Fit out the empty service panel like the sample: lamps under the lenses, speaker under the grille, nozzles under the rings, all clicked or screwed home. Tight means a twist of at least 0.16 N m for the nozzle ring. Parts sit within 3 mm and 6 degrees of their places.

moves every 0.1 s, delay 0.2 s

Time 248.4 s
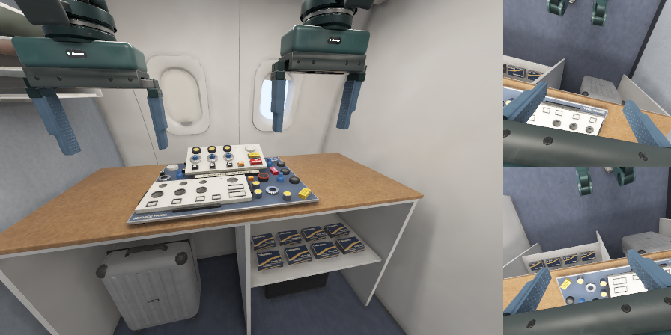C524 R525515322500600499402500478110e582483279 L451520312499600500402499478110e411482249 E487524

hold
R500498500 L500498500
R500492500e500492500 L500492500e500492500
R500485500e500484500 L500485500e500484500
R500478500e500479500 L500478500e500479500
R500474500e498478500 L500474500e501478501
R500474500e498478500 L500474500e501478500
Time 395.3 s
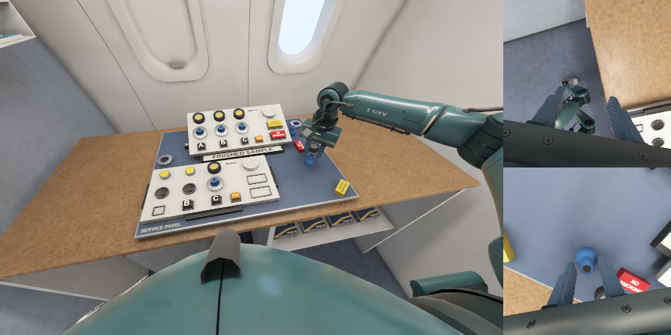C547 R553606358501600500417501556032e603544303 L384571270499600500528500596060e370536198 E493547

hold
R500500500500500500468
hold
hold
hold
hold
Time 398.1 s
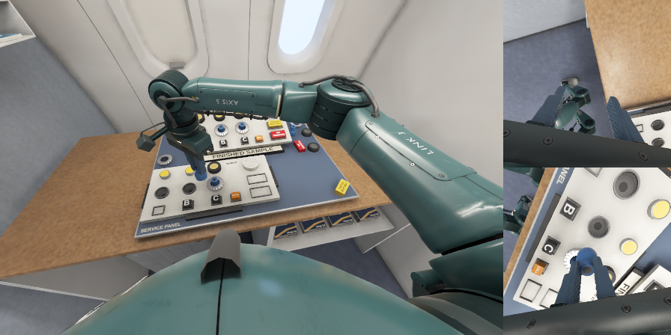C547 R458591328501600499417502556018e530538316 L384571270499600500528500596060e370536198 E493547

R492511498
R497506499
R499503500
hold
hold
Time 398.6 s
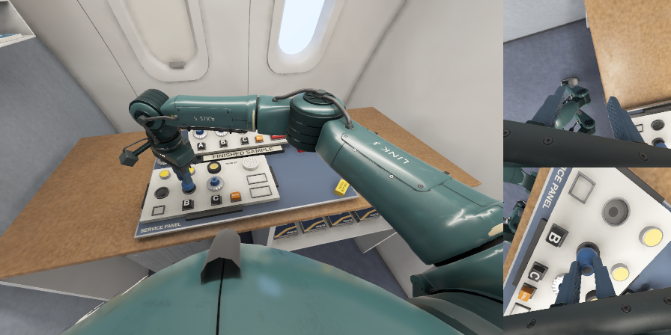C547 R452597326501600499417501556018e526541314 L384571270499600500528500596060e370536198 E493547

R500500500
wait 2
R500501500
R499503500
R499504500
R500505500
R500505500
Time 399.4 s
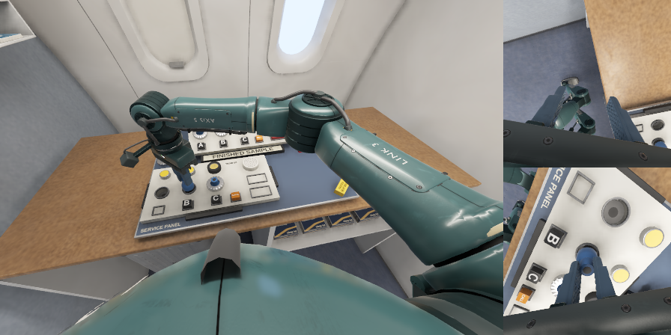C547 R452598327501600499417501556018e525541314 L384571270499600500528500596060e370536198 E493547

R500505501
R500505500
R500506500
R500506500
R500506500
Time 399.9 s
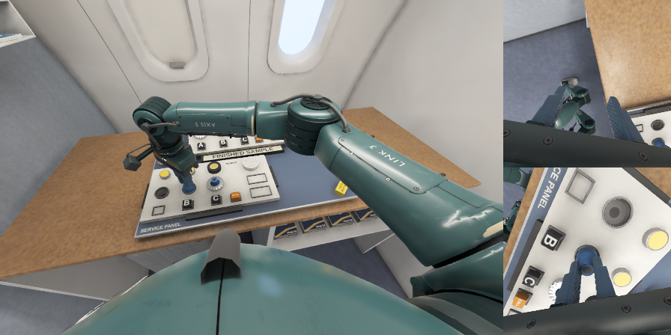C547 R452601327501600499417501556018e525543314 L384571270499600500528500596060e370536198 E493547

R500506500
R500505500
R500503500
hold
hold
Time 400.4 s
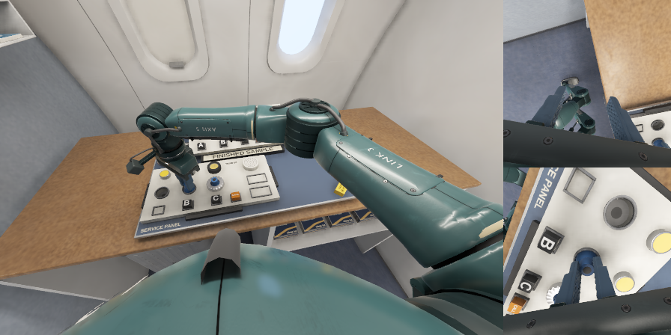C547 R452604327501600499417501556018e525544314 L384571270499600500528500596060e370536198 E493547

R500500500500500500510
hold
hold
hold
hold
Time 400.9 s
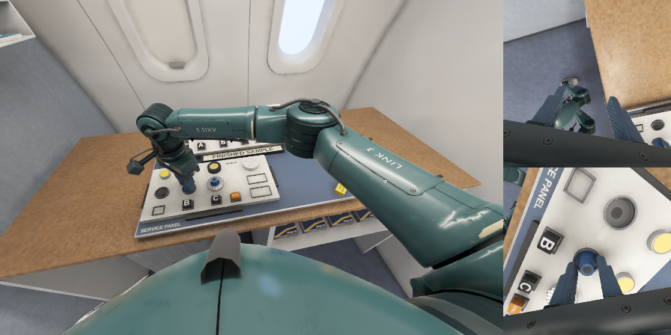C547 R452604327501600499417501556028e525544314 L384571270499600500528500596060e370536198 E493547

hold
R500493500500500500511
R502486500
R513482500
R527482501
R543483502500501500500
R554487501
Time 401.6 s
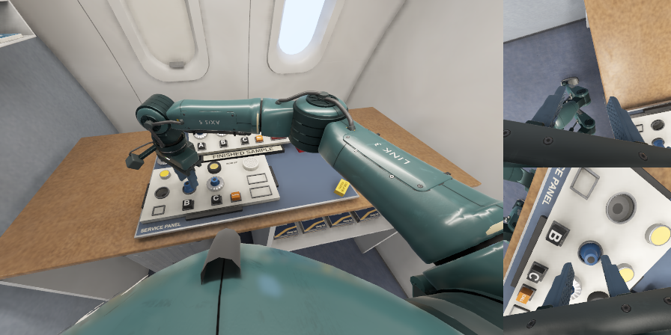C547 R457597327501600500417501556039e531540316 L384571270499600500528500596060e370536198 E493547

R560491501500501500500
R562493502500501500500
R562495502500502500500
R562497502
R562499501499502499500
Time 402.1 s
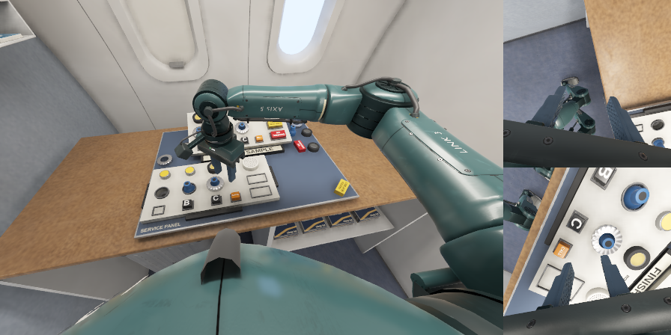C547 R488592327500600501418500558039e562538320 L384571270500600500528500596060e370536198 E493547

R563500501
R563501502499501499500
R563502502499502500500
R563503502e554500469
R562504502500501499500e550498465
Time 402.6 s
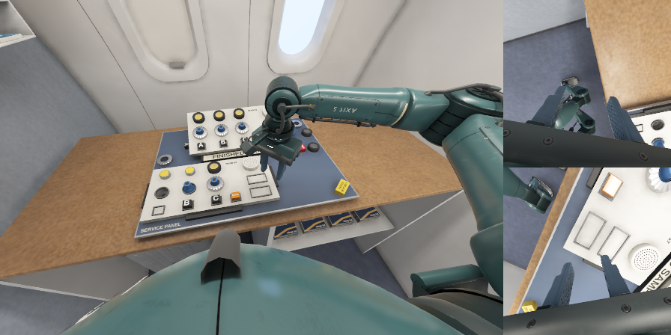C547 R521592328500600500420500560039e593539310 L384571270500600500528500596060e370536198 E493547

R562505502500501499500e546499462
R561507501500502499500
R560509501
R557510502500501500500
R548511502500501500500
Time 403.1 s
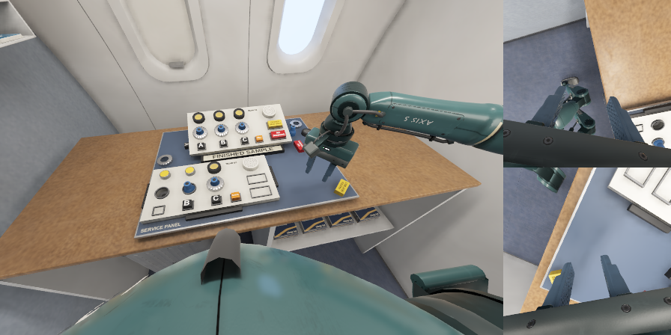C547 R553595328500600499422501562039e617539289 L384571270499600500528500596060e370536198 E493547

R538511501
R526510501
R516507501
R507504500
R502502500
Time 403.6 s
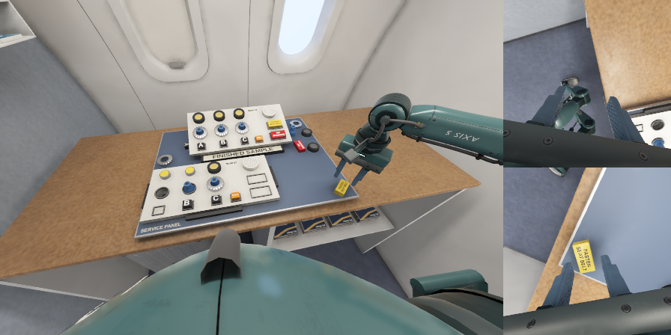C547 R571600329500600499422500563039e625541277 L384571270499600500528500596060e370536198 E493547

hold
hold
hold
R501506500
R501513500
R501519500
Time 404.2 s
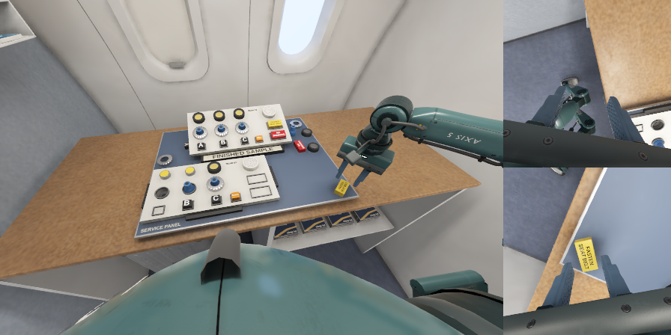C547 R572602329500600499422500563039e625541277 L384571270499600500528500596060e370536198 E493547

R500519500500500499500
R500515500
R499510500500500500500
R500505500
R500502500
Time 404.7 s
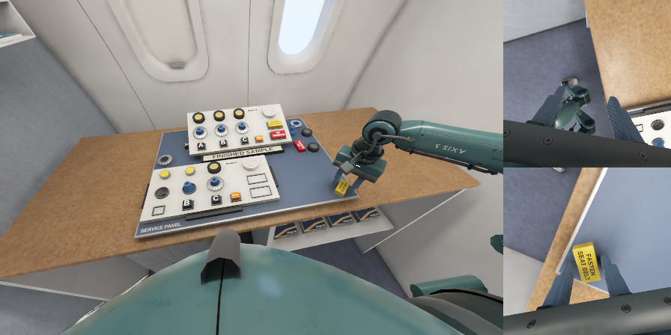C547 R572610329501600499422501563039e624543277 L384571270499600500528500596060e370536198 E493547

hold
hold
R499500500500500500460
hold
R500500500
hold
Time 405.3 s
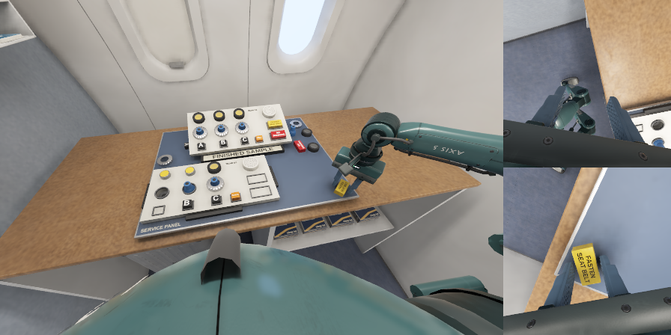C547 R572611329501600499422501563028e624543278 L384571270499600500528500596060e370536198 E493547

hold
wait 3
R499494500
R495488501500501500500
R484482502500503500500
R471481503500505500500e489493521
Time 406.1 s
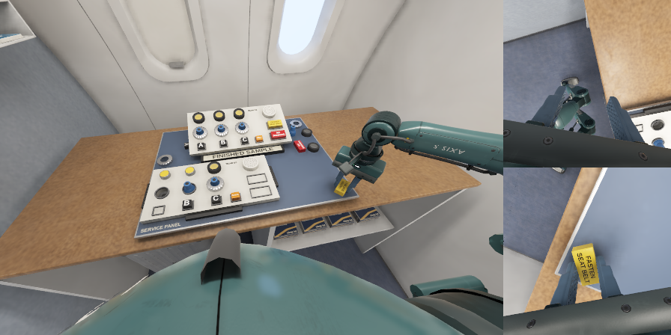C547 R571608329501600499423501563026e624543278 L384571270499600500528500596060e370536198 E493547

R457482504500510500500e481494531
R449486505500514500500
R447490505500517500500
R450494505500518501500
R451495505500518501500
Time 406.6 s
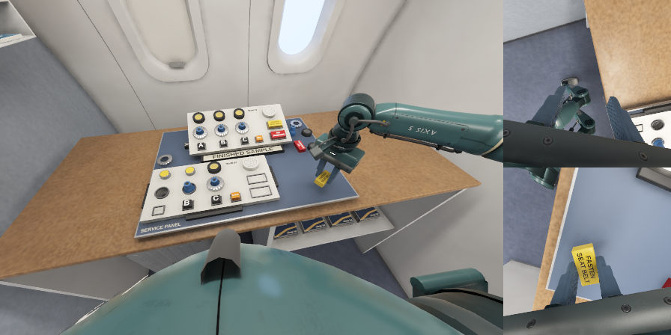C547 R550600331501600499437502577026e613541294 L384571270499600500528500596060e370536198 E493547

R452497504500518501500
R451499504500518500500
R451501505500517500500
R451502505501516500500e459500523
R453504505501514501500e460500519
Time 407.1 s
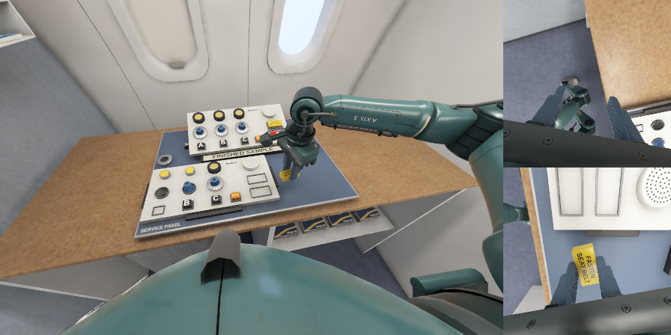C547 R524599334501600499465502593026e594542310 L384571270499600500528500596060e370536198 E493547

R461505504500510501500
R471507503500507500500
R482506502
R490506501
R496504500
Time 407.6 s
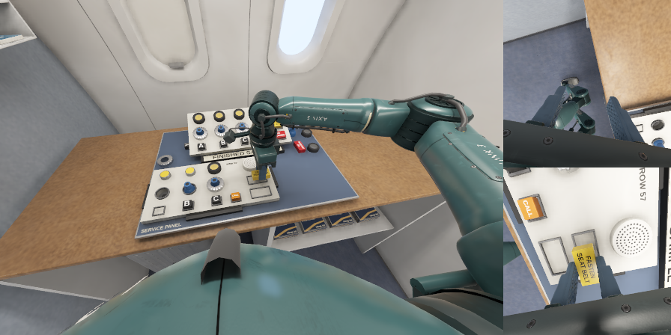C547 R506602336501600499481501598026e577544317 L384572270499600500528500596060e370536198 E493547

R499502500
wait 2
R500501500
R500503500
R500505500
R500505500
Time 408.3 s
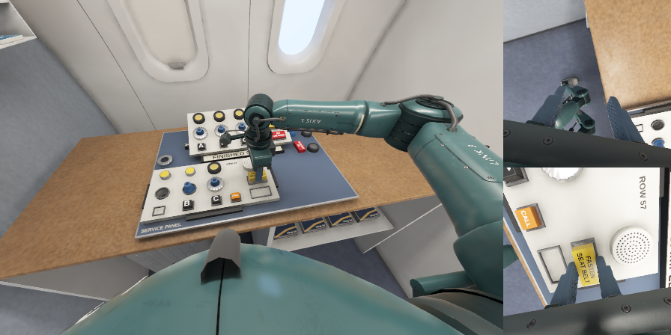C547 R504604336501600500481501598026e576545317 L384572270499600500528500596060e370536198 E493547

R500505500
R500505500
hold
hold
R500505500
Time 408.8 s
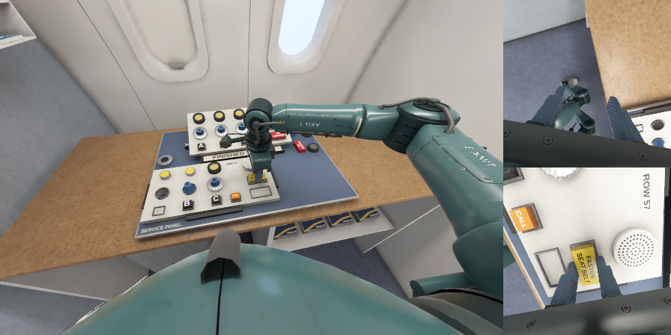C547 R504606336501600500481501598026e576546317 L384572270499600500528500596060e370536198 E493547

R500508500
R500511500
R500513500
R500515500
R501516500
R501516500
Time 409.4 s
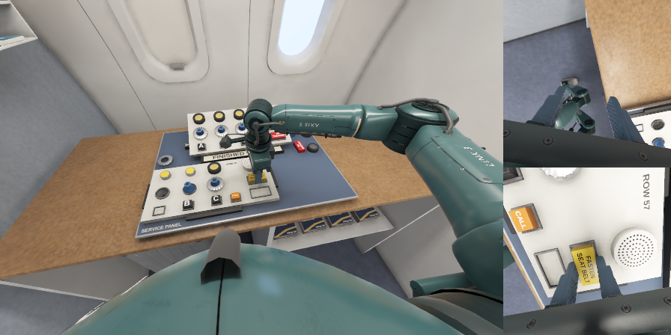C547 R504606336501600500481500598026e576546318 L384572270499600501528500596060e370536198 E493547

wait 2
R501511500
R501507500
R501503500
R500501500
R500500500
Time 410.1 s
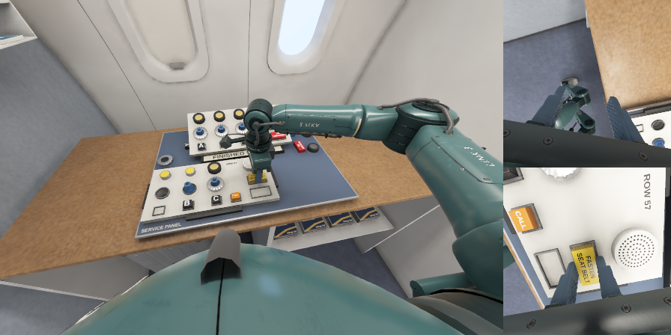C547 R504606336501600500481501598026e576546317 L384572270499600500528500596060e370536198 E493547

R500499500
hold
hold
R500499500500501500510
R500499500500501500509
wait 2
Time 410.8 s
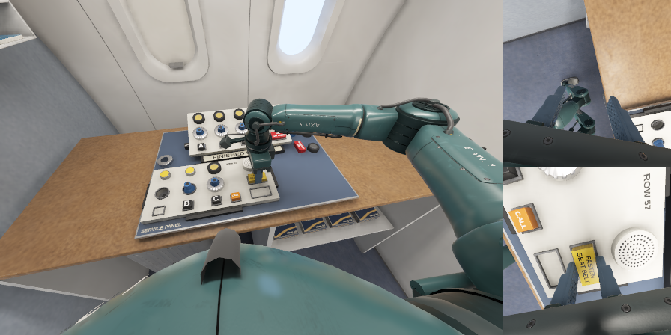C547 R504606336501600500481501598035e576546317 L384572270499600500528500596060e370536198 E493547

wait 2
R501494500
R502488501
R507486507
R515487516500499500500
R525488526
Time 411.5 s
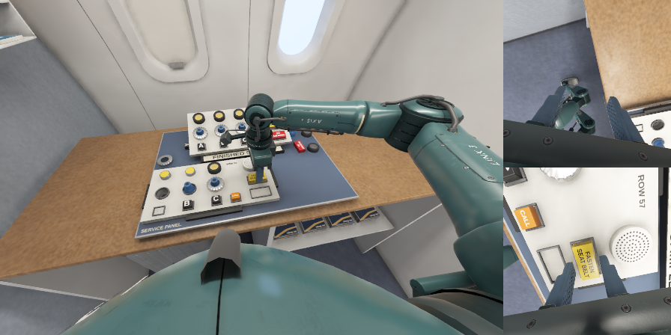C547 R506602337501600500481501598035e577544317 L384572270499600500528500596060e370536198 E493547

R533489534
R539490539500499500500
R541492542
R543495543500498500500
R543498543
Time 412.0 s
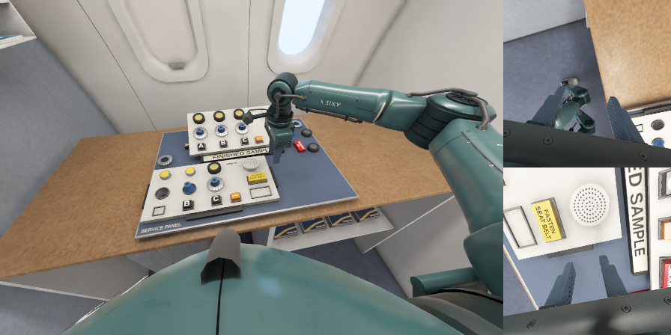C547 R523596355501600499480501598035e585541314 L384572270499600500528500596060e370536198 E493547

R541501542
R538504540501499500500
R532509533
R525512526
R516512517500499499500
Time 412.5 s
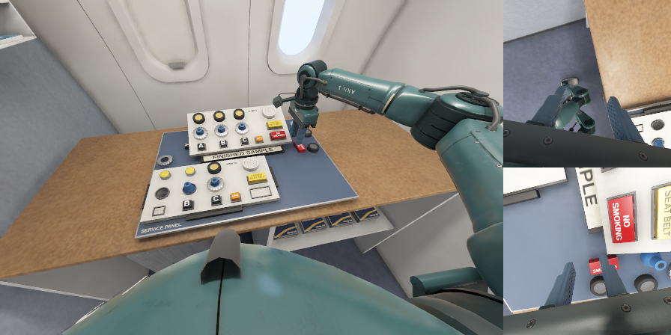C547 R544597375500600499478501597035e586541314 L384572270499600500528500596060e370536198 E493547

R509509510
R503506504
R501503501
hold
hold
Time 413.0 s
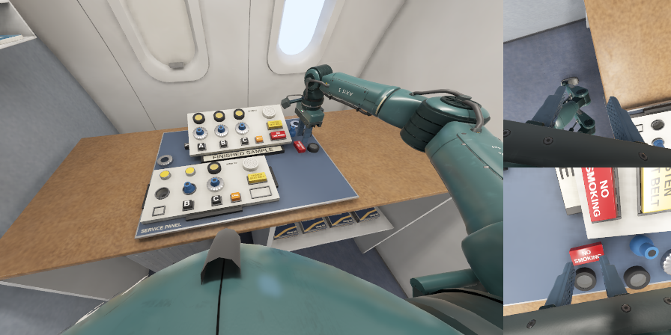C547 R549602380500600499477501597035e583543315 L384572270499600500528500596060e370536198 E493547

R500500500500500500532
hold
hold
hold
hold
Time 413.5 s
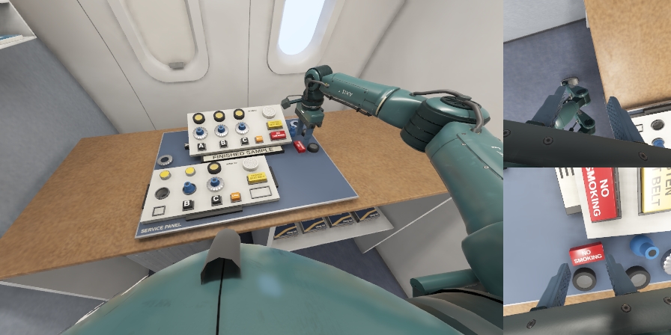C547 R549602380501600499477501597059e583543315 L384572270499600500528500596060e370536198 E493547

hold
R500501500
R500507500
R499513501
R499518501
R500519500
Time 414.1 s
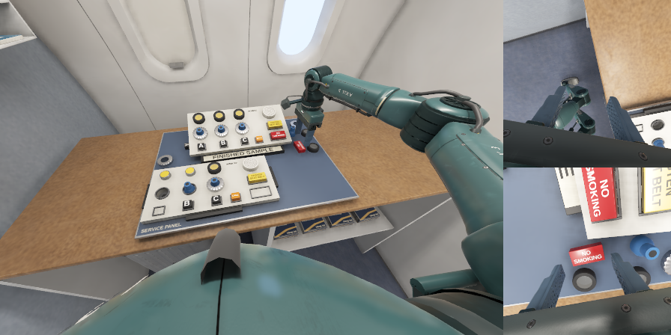C547 R549603380501600499477501597067e583544315 L384572270499600500528500596060e370536198 E493547

R500517500
R500511500
R500505500
hold
R500500500
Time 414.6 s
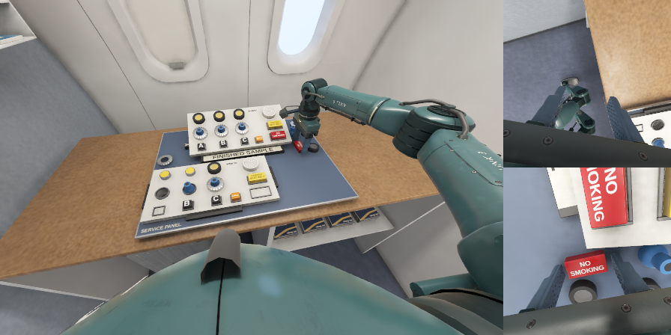C547 R548611380501600499477501597067e582547315 L384572270499600500528500596060e370536198 E493547

hold
R500500500501500500460
R500500500501500500460
R500500500500500500460
R500500500500500500460
R500500500500500500490
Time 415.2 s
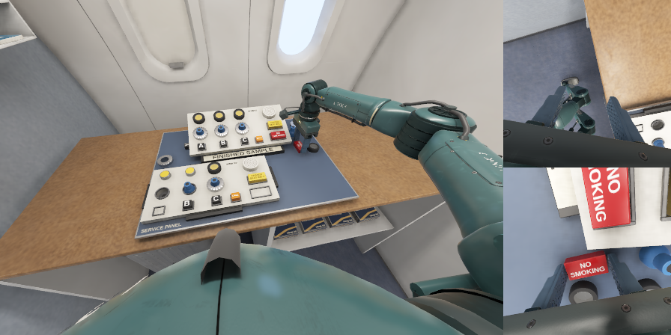C547 R548611381501600500477500597055e582547315 L384572270499600500528500596060e370536198 E493547

R500500500500500500490
R500500500500500500490
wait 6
R500493500
R500485500
R500476500
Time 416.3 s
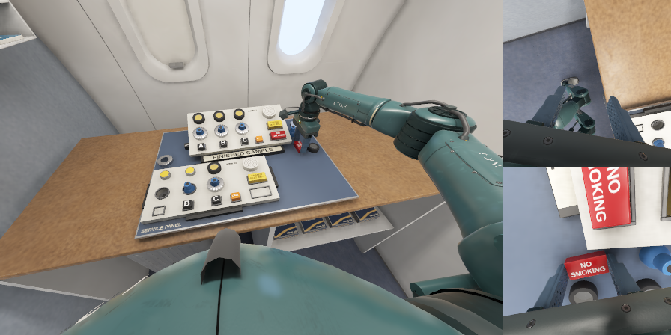C547 R548610380501600500477500597054e583547315 L384572270499600500528500596060e370536198 E493547

R499473498
R494476492499501500500
R488484483499505500500
R479489471500515500500
R472491461500525500500
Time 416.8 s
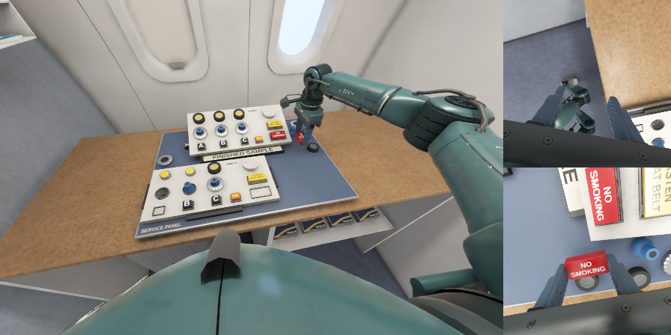C547 R546599377501600499480501598054e585542314 L384572270499600500528500596060e370536198 E493547

R468492454500535500500e513495494
R467495453500541501500e509494496
R468498454499544501500e502499499
R468499455499545501500e498502501
R468501456499545500500e494501503
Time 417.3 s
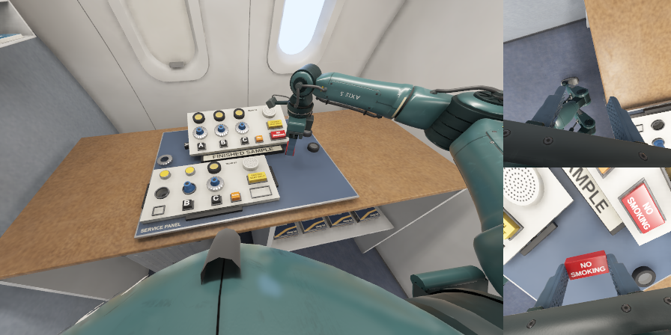C547 R530595355501600500541500591054e591540311 L384571270499600500528500596060e370536198 E493547

R467504455499544500500
R468506455500541500500
R469509456500538501500
R474512463500530501500
R480513472499520500500
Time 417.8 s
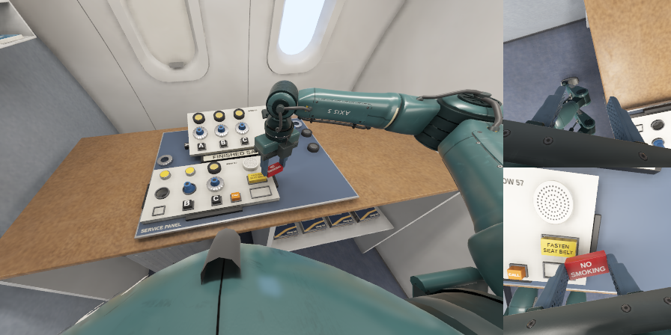C547 R513598331501600500592499539054e586542314 L384571270499600500528500596060e370536198 E493547

R488513483499511500500
R494511492
R498506497
R499503499500501500500
hold
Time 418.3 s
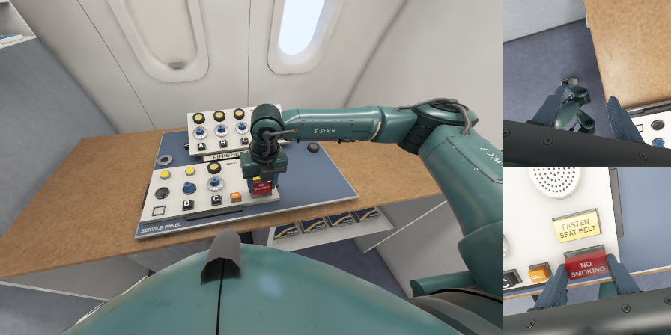C547 R507603323501600500598499520054e581545315 L384571270499600500528500596060e370536198 E493547

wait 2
R500501501
R499502501
R499503501
R500504501
R500504500
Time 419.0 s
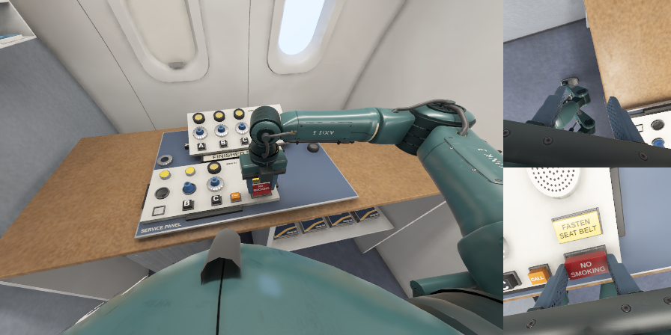C547 R507604323501600500598499519054e581546315 L384571270499600500528500596060e370536198 E493547

R500504500
hold
hold
R500504500
R500506500
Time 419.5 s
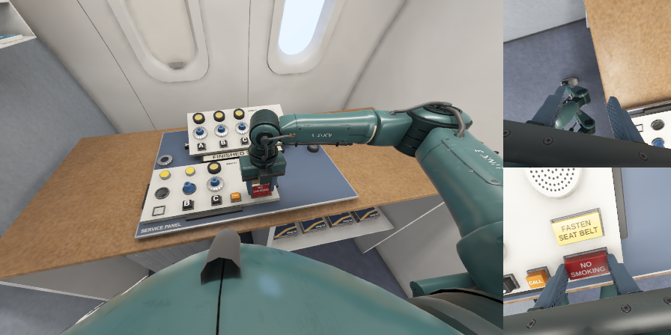C547 R507606323501600500598499519054e581546315 L384571270499600500528500596060e370536198 E493547

R500509500
R500512500
R500513500
R500514500
R500515500
hold
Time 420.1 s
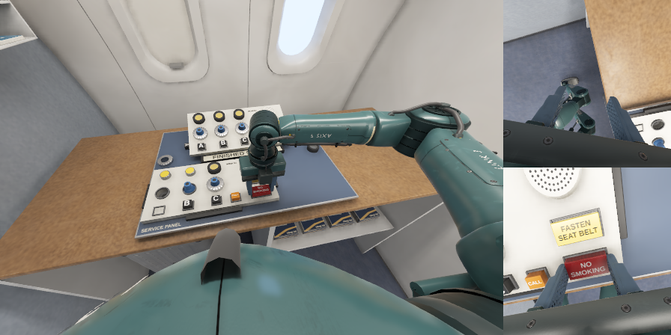C547 R507606324501600500598499519054e580547316 L384572270499600501528500596060e370536198 E493547

hold
R500510500
R500506500
R500503500
R500500500
R500499500
hold
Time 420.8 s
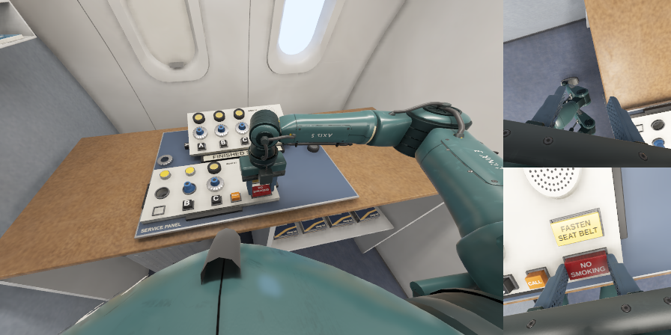C547 R507606323501600500598499519054e581547315 L384571270499600500528500596060e370536198 E493547

hold
R500499500500500500510
R500499500500500500509
hold
hold
hold
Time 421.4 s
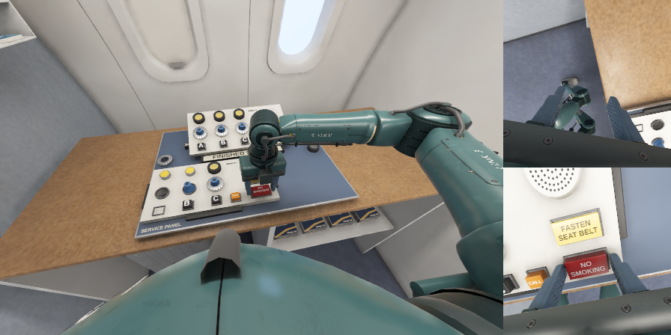C547 R507606323501600500598499519063e581547315 L384571270499600500528500596060e370536198 E493547

hold
R500493500
R503486499
R516481495500503501500
R531481489500506500500
R545480485500510500500e543486480
R552480482500514500500
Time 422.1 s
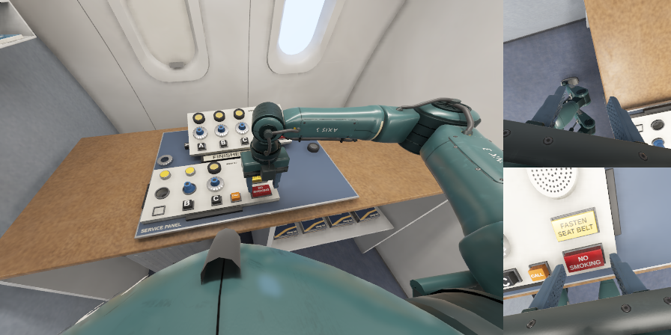C547 R511600322500600500599500516063e588543313 L384571270499600500528500596060e370536198 E493547

R556481481500518500500
R557482481500520500500
R557483481499522499500
R557484481499523499500
R558485481499524499500
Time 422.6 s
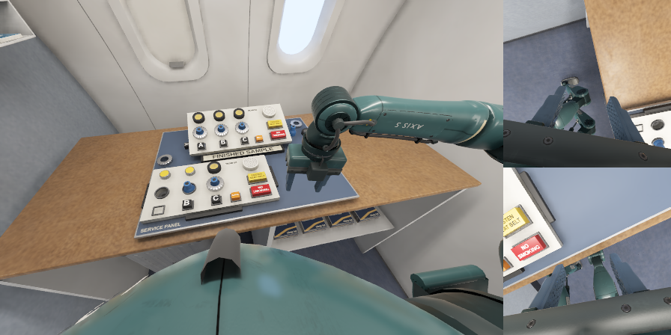C547 R539589312500600501599500487063e614538293 L384571270499600500528500596060e370536198 E493547

R558485481500526500500
R558486480500527500500
R559487480500527500500
R559487480499527500500
R558487481499527500500
